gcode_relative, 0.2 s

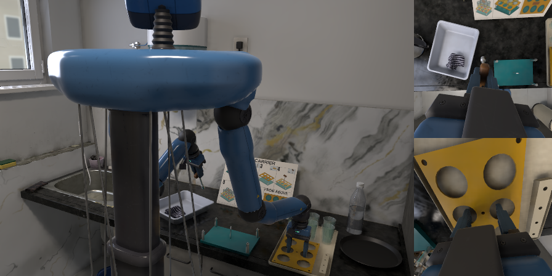R 473 -375 19, 0 0 -100, 1 -100 0, 58. L 453 103 291, 48 0 -88, -18 -98 -10, 17. Base. Camera -803 -589 810, 86 45 -23, 47 -88 2

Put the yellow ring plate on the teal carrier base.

T1 G91 G1 X0.2 Y0.1 Z-0.3 A0.0 B0.0 C0.0 S17.6
T2 G91 G1 X0.0 Y0.0 Z0.0 A0.0 B0.0 C0.0 S0.0
